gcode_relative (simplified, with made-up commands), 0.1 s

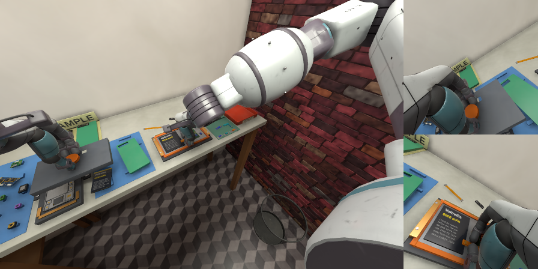R 612 -197 14, 1 0 -100, 99 -14 1, 0, tips 24 45 131, 28 69 133, 9 56 79. L 627 144 119, 2 -3 -100, -100 0 -2, 28, tips 21 -35 154, 34 -82 154, 9 -83 154. Base. Camera 245 -43 430, 61 -38 -70, -53 -85 0

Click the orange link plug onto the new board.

T1 G91 G1 X0.1 Y-0.1 Z3.6
T2 G91 G1 X0.0 Y0.0 Z0.0 A0.0 B0.0 C0.0 S12.6
